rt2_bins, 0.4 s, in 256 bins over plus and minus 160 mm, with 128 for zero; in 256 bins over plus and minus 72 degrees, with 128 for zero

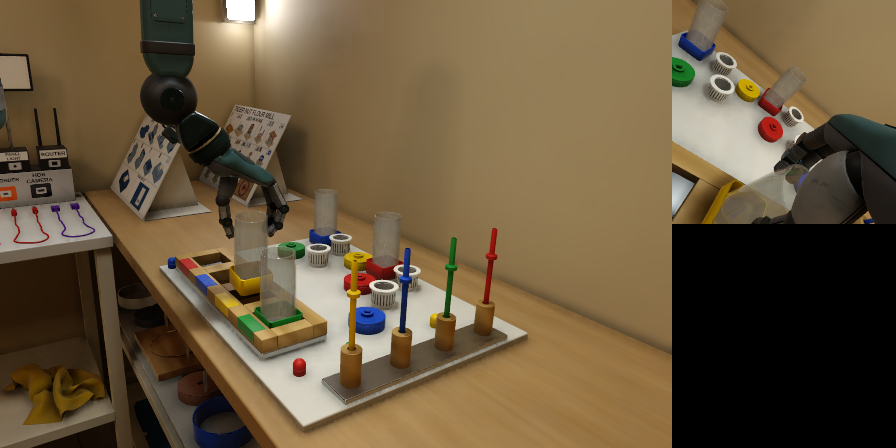R 465 -53 159, 0 0 -100, 99 -17 0, 45, tips 15 16 124, 21 75 125, 4 78 125. Base. Camera 137 -797 418, 53 80 -30, 84 -55 2

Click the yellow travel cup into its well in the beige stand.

0 129 127 115 126 130 132 176 128 128 128 128 128 128 128 128 128 128 128 128
